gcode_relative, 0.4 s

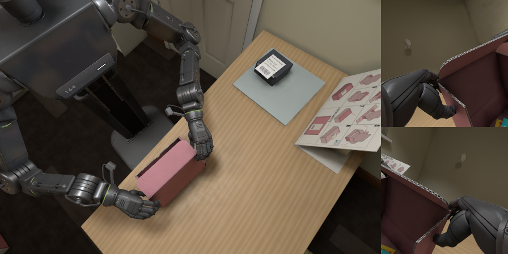R 514 -102 971, 30 45 -84, 89 18 41, 40, tips 11 11 104, 18 64 105, 3 64 105, -10 65 102, -23 66 92. L 499 103 968, 37 -47 -80, -86 15 -49, 38, tips 12 -13 105, 18 -63 105, 3 -63 105, -11 -64 102, -23 -65 92. Base. Camera 651 18 1669, -31 18 -93, 67 74 -8

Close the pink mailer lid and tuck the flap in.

T1 G91 G1 X-29.1 Y-1.3 Z-11.4 A2.9 B-9.2 C2.6 S23.0
T1 M100 (thumb) -0.6 2.7 -0.7
T1 M100 (index) -0.8 -1.2 0.0
T1 M100 (middle) 0.0 -2.8 0.0
T1 M100 (ring) 0.0 -1.4 0.1
T1 M100 (little) -0.1 -1.7 0.0
T2 G91 G1 X-26.8 Y0.2 Z-15.7 A-2.8 B-8.5 C-5.0 S21.0
T2 M100 (thumb) 0.3 -17.1 -3.1
T2 M100 (index) 0.0 6.6 -1.0
T2 M100 (middle) 0.0 4.0 -1.0
T2 M100 (ring) 0.0 5.9 0.0
T2 M100 (little) 0.1 5.0 0.0
